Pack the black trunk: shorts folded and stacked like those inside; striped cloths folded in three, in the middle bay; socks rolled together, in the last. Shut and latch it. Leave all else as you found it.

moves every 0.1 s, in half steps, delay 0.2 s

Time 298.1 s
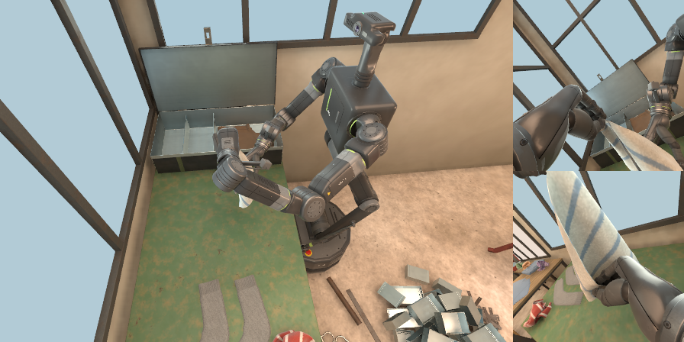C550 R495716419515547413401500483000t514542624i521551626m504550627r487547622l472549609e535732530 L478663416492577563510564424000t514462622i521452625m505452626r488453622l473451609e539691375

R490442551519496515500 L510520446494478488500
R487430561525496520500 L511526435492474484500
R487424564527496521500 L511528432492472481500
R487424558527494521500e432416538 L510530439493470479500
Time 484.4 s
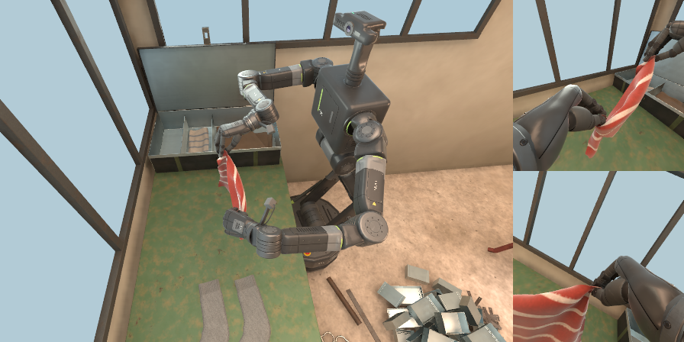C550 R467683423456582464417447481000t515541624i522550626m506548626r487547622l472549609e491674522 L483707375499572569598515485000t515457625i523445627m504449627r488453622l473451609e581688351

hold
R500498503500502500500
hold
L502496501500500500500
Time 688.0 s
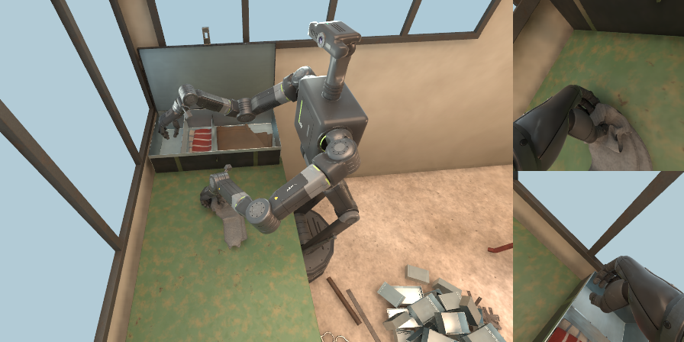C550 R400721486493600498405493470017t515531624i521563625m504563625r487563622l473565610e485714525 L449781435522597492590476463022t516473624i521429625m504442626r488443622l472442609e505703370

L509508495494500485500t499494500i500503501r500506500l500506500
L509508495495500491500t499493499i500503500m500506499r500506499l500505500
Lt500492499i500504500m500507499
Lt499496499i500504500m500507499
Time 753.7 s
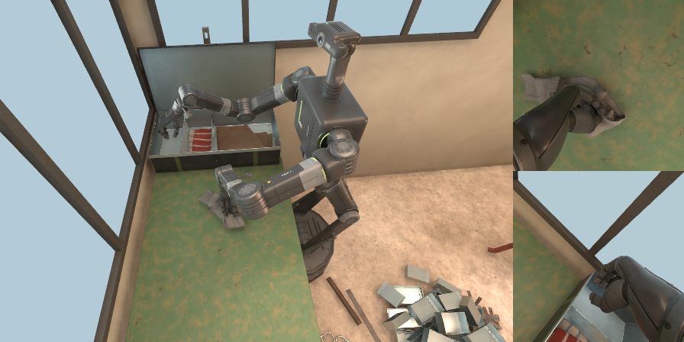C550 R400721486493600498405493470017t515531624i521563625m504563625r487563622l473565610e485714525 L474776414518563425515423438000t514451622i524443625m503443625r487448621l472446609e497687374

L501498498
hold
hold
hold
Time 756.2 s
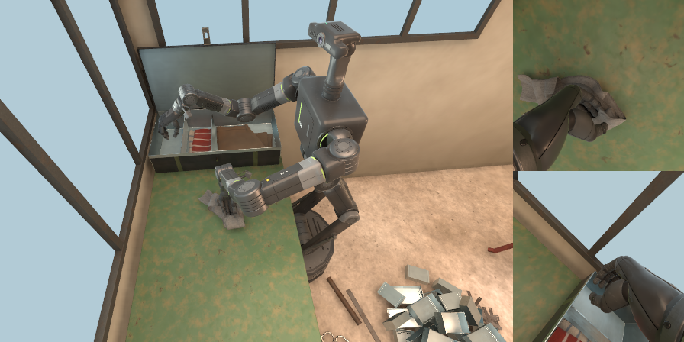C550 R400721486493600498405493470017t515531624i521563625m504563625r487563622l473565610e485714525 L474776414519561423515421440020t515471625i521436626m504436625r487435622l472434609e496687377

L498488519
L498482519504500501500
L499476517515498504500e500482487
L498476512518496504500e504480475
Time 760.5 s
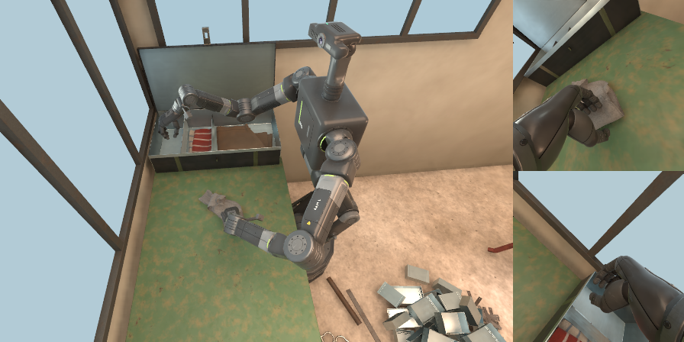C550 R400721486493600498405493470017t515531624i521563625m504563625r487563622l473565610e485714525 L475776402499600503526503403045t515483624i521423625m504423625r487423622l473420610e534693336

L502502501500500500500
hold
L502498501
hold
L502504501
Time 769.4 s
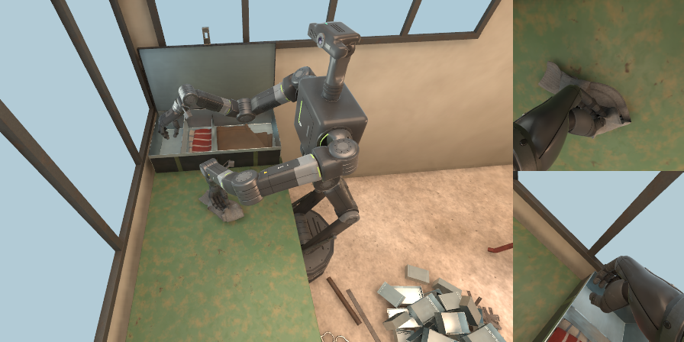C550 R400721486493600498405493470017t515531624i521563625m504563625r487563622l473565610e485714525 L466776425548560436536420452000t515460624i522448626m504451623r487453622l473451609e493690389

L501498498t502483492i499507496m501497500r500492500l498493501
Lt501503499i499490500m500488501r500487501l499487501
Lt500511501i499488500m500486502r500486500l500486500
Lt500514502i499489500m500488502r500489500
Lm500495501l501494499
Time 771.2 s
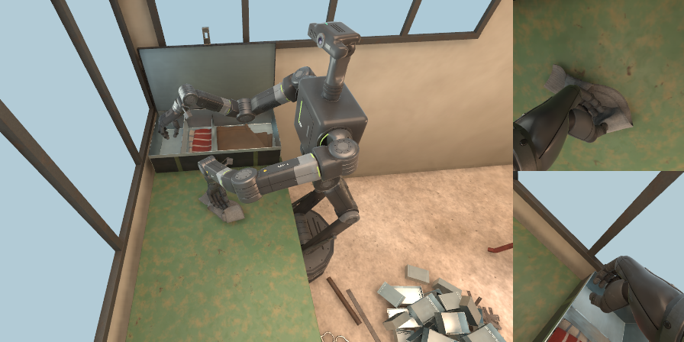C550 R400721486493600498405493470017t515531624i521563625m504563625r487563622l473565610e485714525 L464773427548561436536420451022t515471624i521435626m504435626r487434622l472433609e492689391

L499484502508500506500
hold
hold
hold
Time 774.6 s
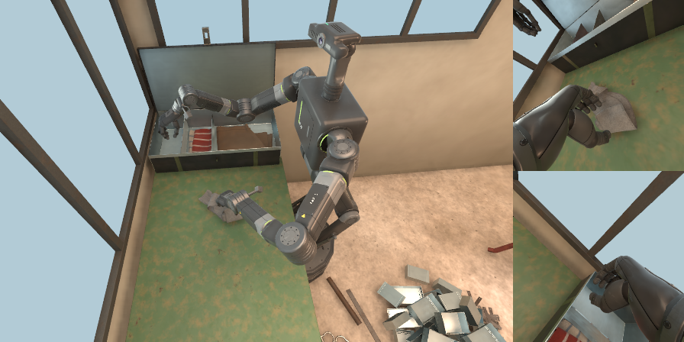C550 R400721486493600498405493470017t515531624i521563625m504563625r487563622l473565610e485714525 L472763415499600502556502417050t515486624i521421626m504421626r487421622l473419609e527684337

L510538485515510510500t500499500i500501500m500501500l500501500
L507538488514510508500t500496500i500503500m500502500
L504538495508506506500t500502500i500499500m500500501e508524503
L503538500505504504500t500502500i500499500m500499500e501526508
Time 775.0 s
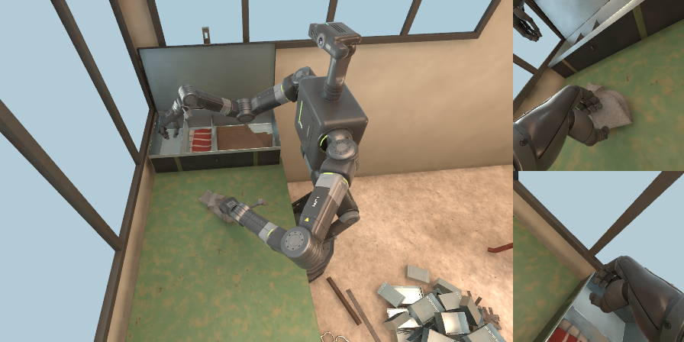C550 R400721486493600498405493470017t515531624i521563625m504563625r487563622l473565610e485714525 L473770412494599511550513414040t515480624i521425625m504425625r487424622l473422609e532687335

L503532502i500499500m500499500
L502524501
L502510501499500502500
hold
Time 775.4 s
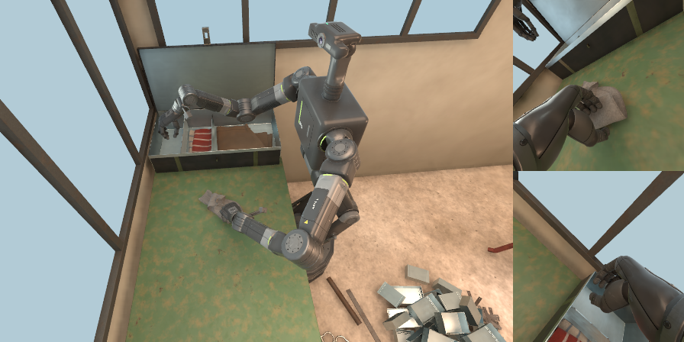C550 R400721486493600498405493470017t515531624i521563625m504563625r487563622l473565610e485714525 L473777411493599515548516414041t515481624i521425625m504425626r487424622l473422609e533692336

hold
hold
hold
L502508501
L502518501
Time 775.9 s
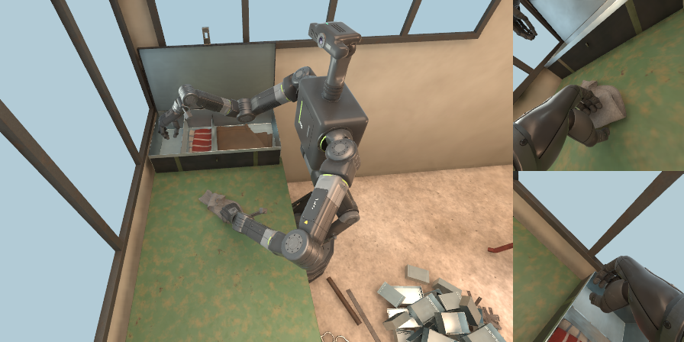C550 R400721486493600498405493470017t515531624i521563625m504563625r487563622l473565610e485714525 L473778411492599514548516414041t515481624i521425625m504425626r487424622l473422609e533693336

L502520501
L500514500
L502510501
Lr500501499
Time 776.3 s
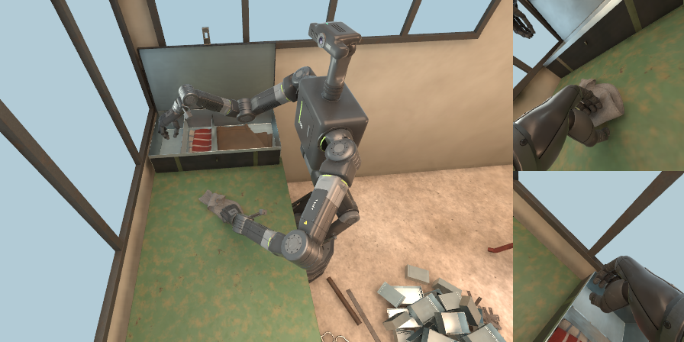C550 R400721486493600498405493470017t515531624i521563625m504563625r487563622l473565610e485714525 L473781411492599515548517414041t515481624i521425625m504425625r487424622l473422609e533695337

hold
hold
hold
L502506501500500500500t500496500i500505500m500504500r500504500l500505500
L502506501502500501500
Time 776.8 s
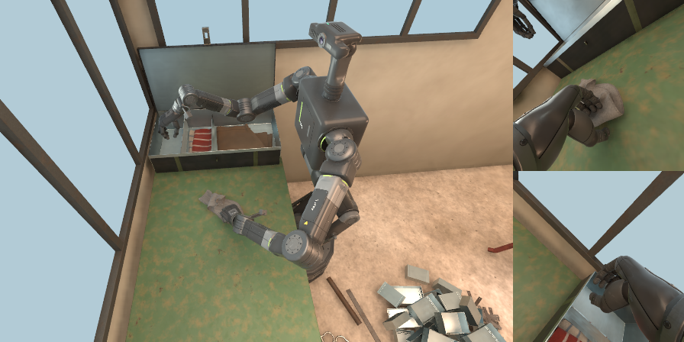C550 R400721486493600498405493470017t515531624i521563625m504563625r487563622l473565610e485714525 L473781412492599515547517414041t515481624i521426625m504425625r487425621l473422609e533696337

L500506503503500500500t500496500i500504500m500504500r500504500l500505500
L500506503503500500500t500496500i500505500m500504501r500504500l500505500
L500506503504500501500r500504500l500505500
L500506503505500504500t500497500i500504500m500504501r500504500l500505500
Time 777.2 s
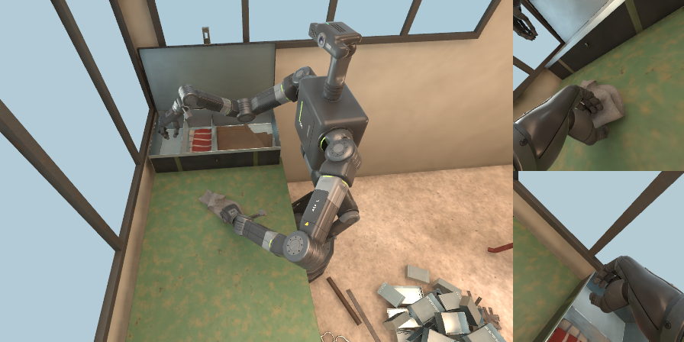C550 R400720486493600498405493470017t515531624i521563625m504563625r487563622l473565610e485714525 L473781412491598517547520414032t515477624i521430625m504430624r487429621l472428609e534698337

L502508504505500504500t500496500i499505500m500504500r500504500l500505500
L502508504506500502500m500504500r500504500l500505500
L500506503508500503500t500496500i500505500m500504501r500504500l500505500
L500508503511500506500t500496500i500505500m500503501r500504500l500505500
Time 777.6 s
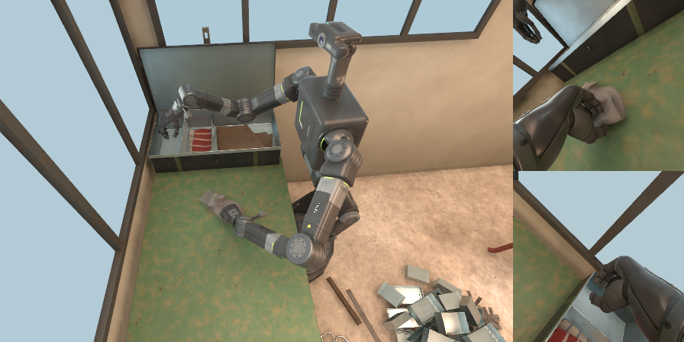C550 R400720486493600498405493470017t515531624i521563625m504563625r487563622l473565610e485714525 L472781414488597522546525415023t515473624i521436625m504435624r487434621l472435609e537701338

L502508504512500507500t500496500i500505500m500503501r500504500l500505500
L503508502515500507500t499496500i500505500m500504501r500504500l500505500
L502508501515500507500t499495500i500505500m500504501r500504500l500505500
L502508501512498507500t500495500i500506500m500504500r500504500l500505500
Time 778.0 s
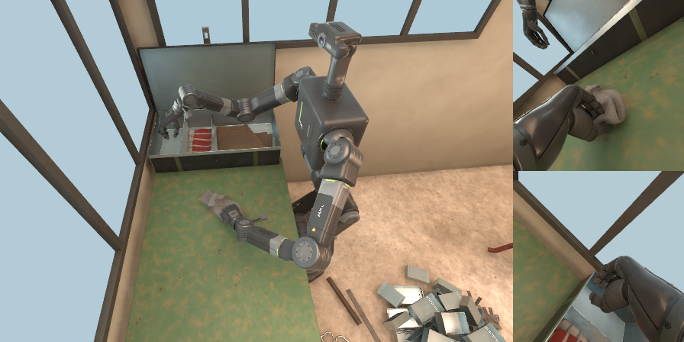C550 R400721486493600498405493470017t515531624i521563625m504563625r487563622l473565610e485714525 L471781415484594530545534417014t516469624i521441625m504440625r487439621l472441609e542707339

Lt500494500i500507500m500505500r500504500l501505500
Lt500493500i500507499m500505500r500505500l501505500
Lt499498500i500509498m500501500r500505500l500504500
Lt501481494i498512496m500506498r500509500
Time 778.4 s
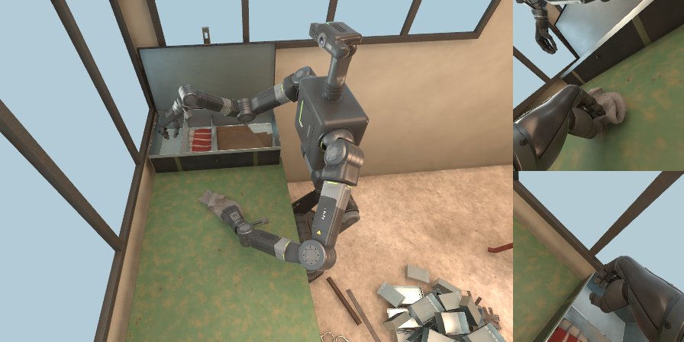C550 R400720486493600498405493470017t515531624i521563625m504563625r487563622l473565610e485714525 L471781415480591536544542421008t516467625i522445627m504443626r487444621l472448609e548713340

Lt503467486i497520492m500510496l500501500
Lt505457477i497525488m501513494
Li497525488
hold
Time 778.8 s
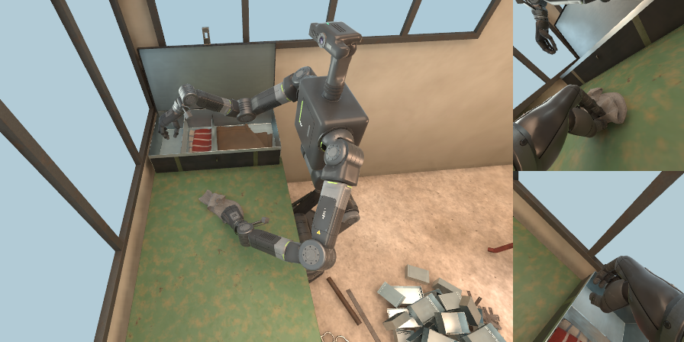C550 R400720486493600498405493470017t515531624i521563625m504563625r487563622l473565610e485714525 L471781415479591536544542420003t516465625i522448626m503446625r487451623l472451609e548713340

hold
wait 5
L503504502494500495500
L502496504488500493500
L501486506482500488500
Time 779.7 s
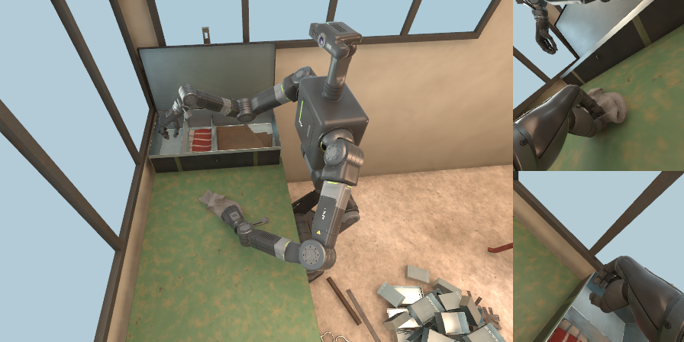C550 R400720486493600498405493470017t515531624i521563625m504563625r487563622l473565610e485714525 L471781415480591536544542420002t516464625i522447626m505446625r487451622l472451609e548713340

L499478507476498486500e424412486
L498472509474498484500e405390494
L497472508474498484500e401384508
L498474506474496484500e415402520
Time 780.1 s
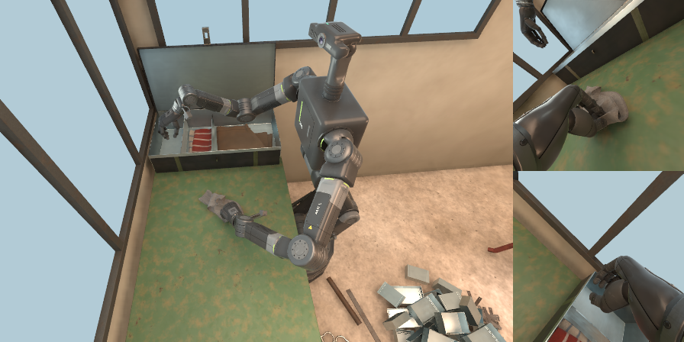C550 R400720486493600498405493470017t515531624i521563625m504563625r487563622l473565610e485714525 L471778415487596523547527416001t516464625i522447626m505447625r487453622l472451609e538703338

L498476506474494484500e445440520
L497480510474492484500e463472521
L494482513472492483500
L490482515474492484500
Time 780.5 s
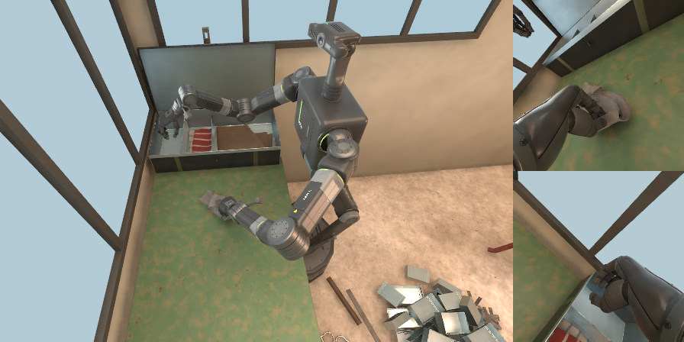C550 R400721486493600498405493470017t515531624i521563625m504563625r487563622l473565610e485714525 L470774416497600506551507414001t516463625i522447626m505448625r487453622l472451609e522684340

L489482517475494483500
L490486515478494485500
L493490512485496490500
L498494506491498495500
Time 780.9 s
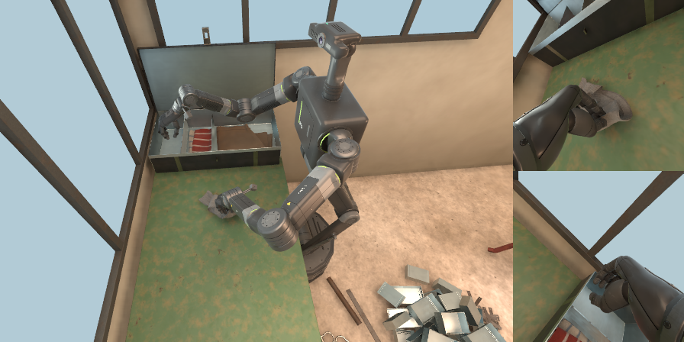C550 R400721486493600498405493470017t515531624i521563625m504563625r487563622l473565610e485714525 L469771418509599488555486418001t516463625i522447626m505448625r487453622l472451609e515681346

hold
hold
hold
hold
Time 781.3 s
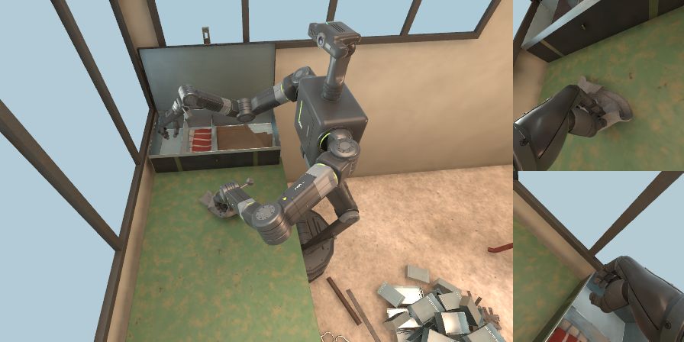C550 R400721486493600498405493470017t515531624i521563625m504563625r487563622l473565610e485714525 L468770419512598483556479420001t516463625i522447626m505448625r487453622l472451609e511679350

hold
hold
L502500501
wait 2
L502498501
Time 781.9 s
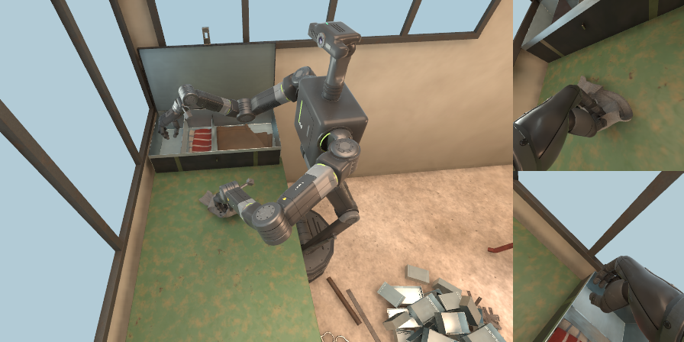C550 R400721486493600498405493470017t515531624i521563625m504563625r487563622l473565610e485714525 L468770419512598483556479420001t516463625i522447626m505448625r487453622l472451609e511679350

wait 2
L499498504495498496500
L495496509489496491500
L490496515482494488500
L487496520477494484500
L485498522477494481500
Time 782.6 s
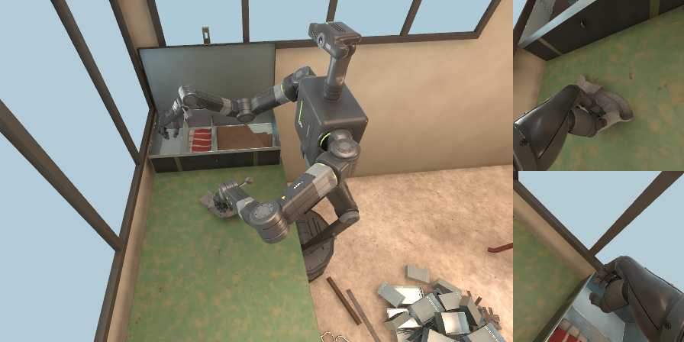C550 R400720486493600498405493470017t515531624i521563625m504563625r487563622l473565610e485714525 L468770420515597480556475421001t516463625i522447626m505448625r487453622l472451609e509679352

L484496520477492481500
L484498520475492483500
L484498520474492482500e461498579
L484502520475492480500e464504584
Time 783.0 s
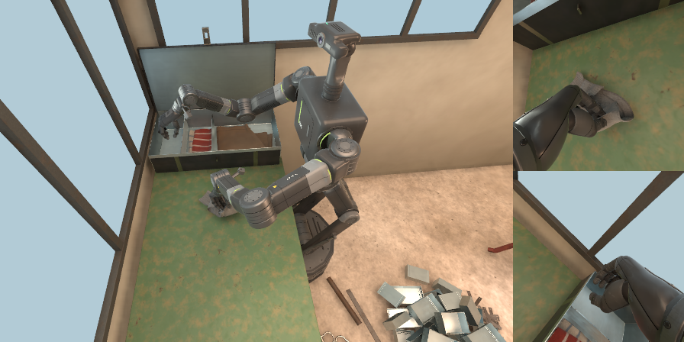C550 R400721486493600498405493470017t515531624i521563625m504563625r487563622l473565610e485714525 L465770423528590466555456429001t516463625i522448626m505448625r487453622l472451609e500678364

L483502522477492481500
L483508522479490481500
L481512521479490481500
L479516519478490480500
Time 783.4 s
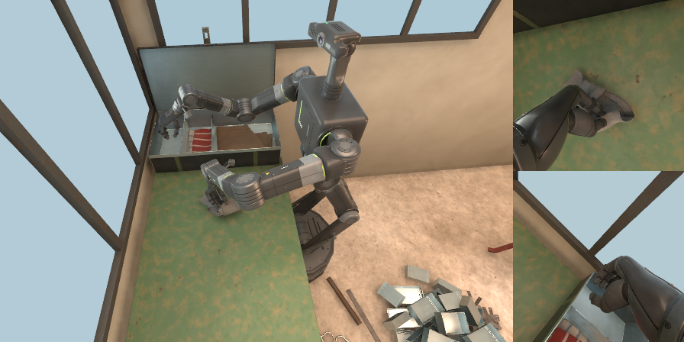C550 R400721486493600498405493470017t515531624i521563625m504563625r487563622l473565610e485714525 L461770427542578454552438442000t516463625i522448626m505448625r487453622l472451609e493678379

L478516521479490481500
L482514519484492485500
L490512513487494490500e508544573
L498506503492498494500
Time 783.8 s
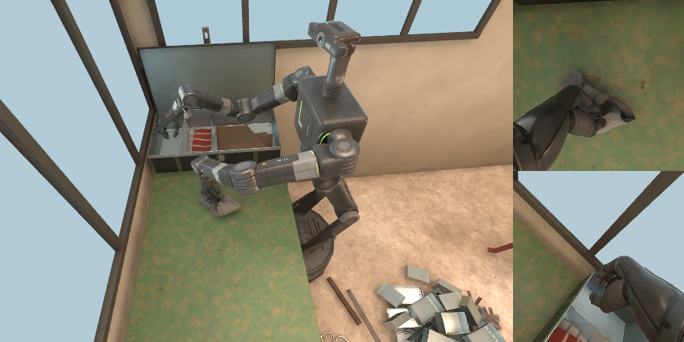C550 R400721486493600498405493470017t515531624i521563625m504563625r487563622l473565610e485714525 L457772431556563447546423456000t516463625i522448626m505448625r487453622l472451609e491686399

hold
L501496496
hold
hold
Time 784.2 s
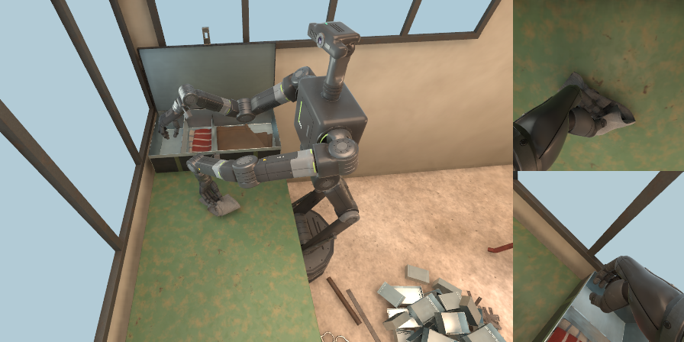C550 R400721486493600498405493470017t515531624i521563625m504563625r487563622l473565610e485714525 L456774433561557445542418462000t516463625i522448626m505448625r487453622l472451609e492692408

hold
hold
hold
L504496495
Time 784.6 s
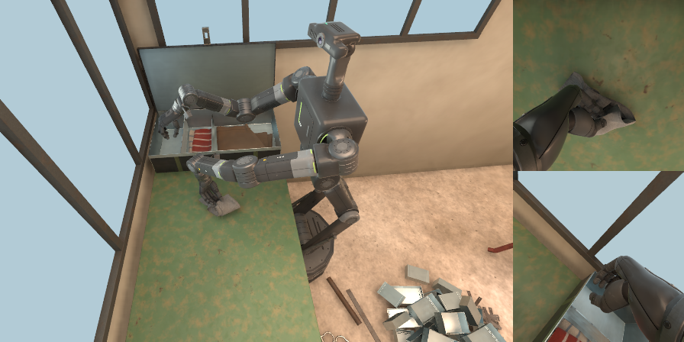C550 R400721486493600498405493470017t515531624i521563625m504563625r487563622l473565610e485714525 L456774433561557445542418461000t516463625i522448626m505448625r487453622l472451609e492692408

hold
L502498497
hold
hold
Lt504464482i497522490m500507496r500498500l500499500
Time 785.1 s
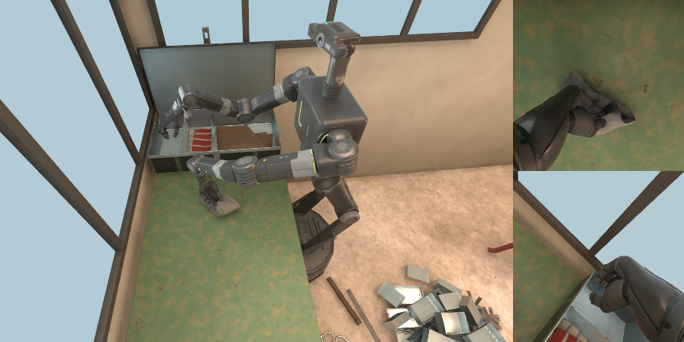C550 R400721486493600498405493470017t515531624i521563625m504563625r487563622l473565610e485714525 L456774433561557445542418461000t516463625i522448626m505448625r487453622l472451609e492692408

Lt502481492i499505498m499499499r500492501l499495500
Lt500501498i499493499m499490500r499485500l499485501
Lt499509500i499488499m500488501r500482501l500483500
Lt499513501i499487499m500490501r501490499l501489500
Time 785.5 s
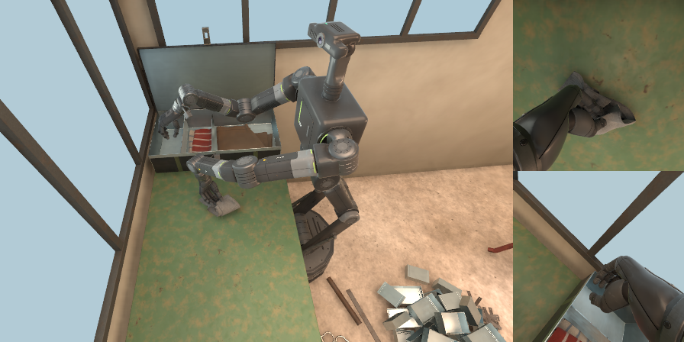C550 R400721486493600498405493470017t515531624i521563625m504563625r487563622l473565610e485714525 L456774433561557445542418461001t516461624i522445627m504445625r487448622l472448609e492692408

Li500492499r501495500l501494499
Lt500503500i500498500m500499500
hold
Lt500499500i500501500
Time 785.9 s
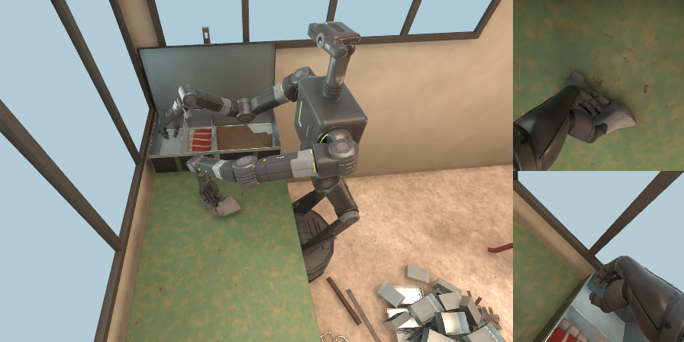C550 R400721486493600498405493470017t515531624i521563625m504563625r487563622l473565610e485714525 L456774433561557445542418461025t514473624i521433625m504434626r488434622l472433609e492692408

L503496500
L503494500
L503492500e502508497
L500490500e504510498
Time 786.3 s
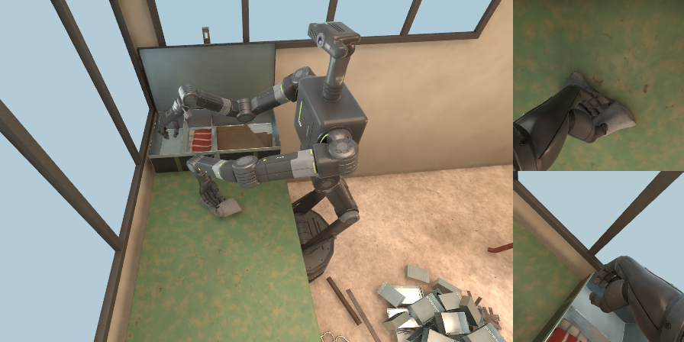C550 R400721486493600498405493470017t515531624i521563625m504563625r487563622l473565610e485714525 L456774433561557445542418461023t515472624i521434625m504434625r488434622l472432609e492692408

L498488503e505508507
L492482507e502502517
L488480511e503500525
L487476513503500505500e499496507
